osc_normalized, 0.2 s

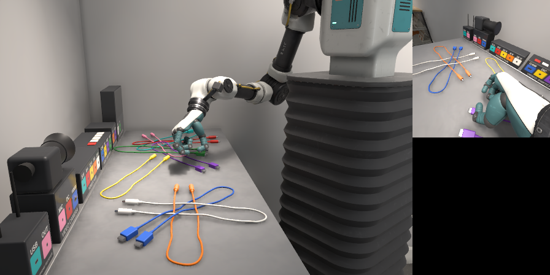R 390 -236 832, 2 47 -88, 100 -4 0, 15, tips 17 26 106, 17 68 108, 6 43 74, -10 40 66, -21 39 60. Base. Camera 897 516 1132, -57 -78 -26, -81 59 0

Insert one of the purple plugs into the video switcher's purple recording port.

[-0.026, -0.067, -0.026, 0.000, -0.001, 0.053, 0.70, 0.000, 0.000, 0.000, 0.000, 0.000, 0.000, 0.000, 0.000, 0.000, 0.000, 0.000, 0.000, 0.000, 0.000, 0.000, 0.000, 0.000, 0.000]
